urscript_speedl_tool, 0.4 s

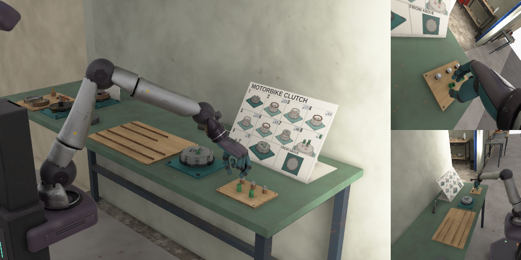R 140 723 1489, 0 100 0, 97 0 -25, 26, tips 15 26 124, 23 67 126, 7 67 125, -10 40 66, -22 39 59. Base. Camera 787, 0 36 93, 100 0 0

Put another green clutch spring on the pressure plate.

speedl(in_tool([-0.009, 0.011, 0.013, 0.00, 0.00, 0.00]), a=5)
rq_move(186)
set_thumb([0.000, 0.000, 0.000])
set_index([0.000, 0.000, 0.000])
set_middle([0.000, 0.000, 0.000])
set_ring([0.000, 0.000, 0.000])
set_little([0.000, 0.000, 0.000])
set_base([0.000, 0.000, 0.000])
